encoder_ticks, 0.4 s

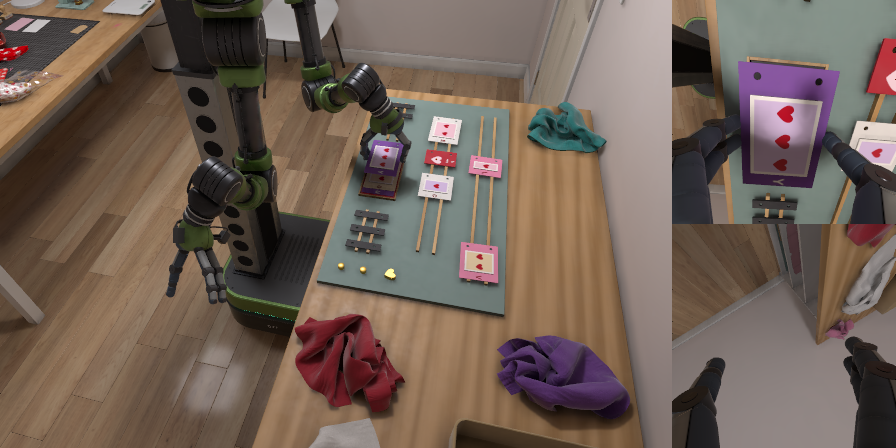R joints 78 5 135 -35 -111 -65, 119 -687 160, 16 -74 -65, 90 -16 41, 126, tips 0 -75 146, 12 74 147, -12 74 147. L joints -51 11 120 -31 -101 -143, 401 -84 75, 0 -1 -100, 100 1 0, 86, tips 0 50 146, 12 -52 146, -12 -52 146. Torso joints 584. Base. Camera 574 -1153 985, -20 64 -74, 97 25 -4
2937,2106,3588,1647,785,1311,126,0,-75,146,12,74,147,-12,74,147,1472,2171,3411,1701,902,426,86,0,50,146,12,-52,146,-12,-52,146,584,0,0,2048

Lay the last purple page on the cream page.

2937,2106,3588,1647,785,1311,126,0,-75,146,12,74,147,-12,74,147,1478,2159,3410,1702,912,433,71,0,43,146,12,-45,147,-12,-44,147,584,0,0,2048
